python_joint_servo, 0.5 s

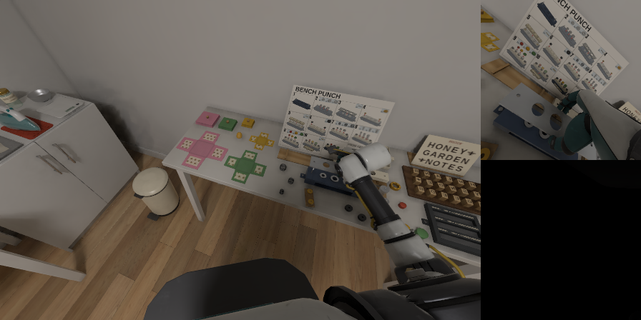R joints 1 41 99 18 -67 39, 454 -490 912, 2 -2 -100, 87 -50 3, 51, tips 15 14 124, 23 79 125, 7 79 125, -10 42 56, -22 41 51. Torso joints 419. Base. Camera 69 -19 1517, 63 -10 -77, -17 -99 0
arm.servo_j([0.022, 0.720, 1.731, 0.315, -1.167, 0.683])
arm.gripper.move(0.051)
arm.move_thumb(0.015, 0.014, 0.124)
arm.move_index(0.023, 0.079, 0.125)
arm.move_middle(0.007, 0.079, 0.125)
arm.move_ring(-0.010, 0.042, 0.056)
arm.move_little(-0.022, 0.041, 0.051)
torso.move(0.419)
base.move(0.000, 0.000, 0.000)

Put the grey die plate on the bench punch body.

arm.servo_j([-0.018, 0.722, 1.709, 0.313, -1.113, 0.693])
arm.gripper.move(0.036)
arm.move_thumb(0.016, 0.036, 0.120)
arm.move_index(0.023, 0.069, 0.124)
arm.move_middle(0.006, 0.068, 0.123)
arm.move_ring(-0.011, 0.043, 0.055)
arm.move_little(-0.022, 0.042, 0.050)
